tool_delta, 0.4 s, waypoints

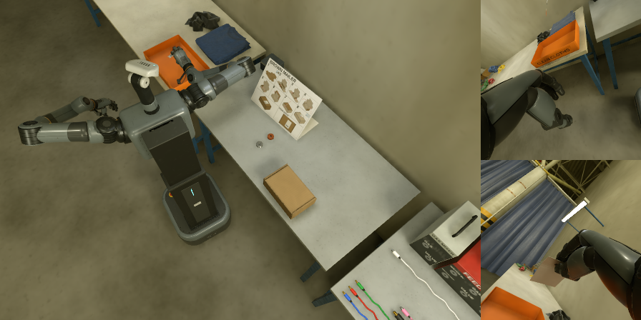R -435 1344 1432, -50 42 76, -24 -91 35, 0, tips 16 40 123, 24 50 123, 6 55 124, -13 52 120. L -794 1465 1101, 0 100 0, -42 0 -91, 46, tips 17 -16 124, 26 -78 124, 6 -78 124, -15 -78 121. Base. Camera 2438, -3 88 47, 100 3 0

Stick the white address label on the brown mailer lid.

R556518519499517491500t503514494i499492496m500496498r500499500 L499500500500500501501t500500500i500500501r500500500 B501500500
